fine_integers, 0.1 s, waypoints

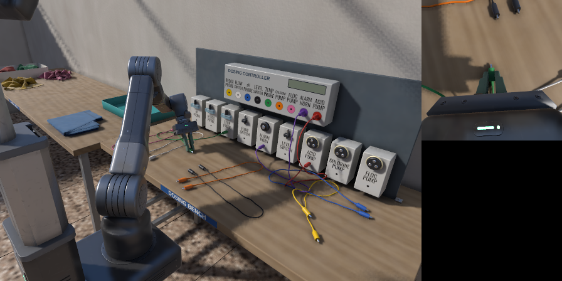R 540 253 16, -16 -50 -85, -95 30 0, 13. Base. Camera -241 -637 615, 65 63 -43, 70 -71 1
53970,25258,1557,15811,-21449,4380,1322,0,0,0

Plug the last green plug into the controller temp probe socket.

53950,25249,1559,15819,-21470,4376,45,2,4,4
